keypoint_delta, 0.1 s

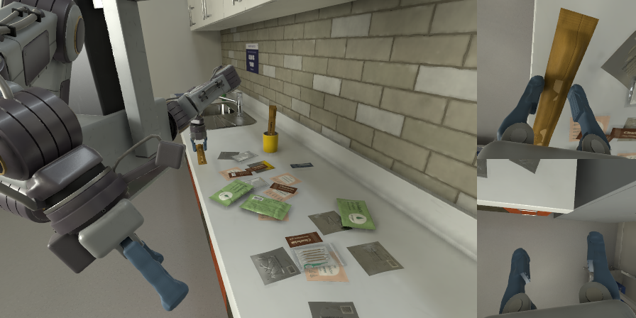R -90 218 192, 49 87 -5, 53 -34 -78, 72. L -199 450 1117, -2 100 8, 98 0 20, 31. Base. Camera 531, -2 42 91, 100 4 0

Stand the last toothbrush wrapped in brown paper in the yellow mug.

R500500500 L500496500496500499504500501 B500500500
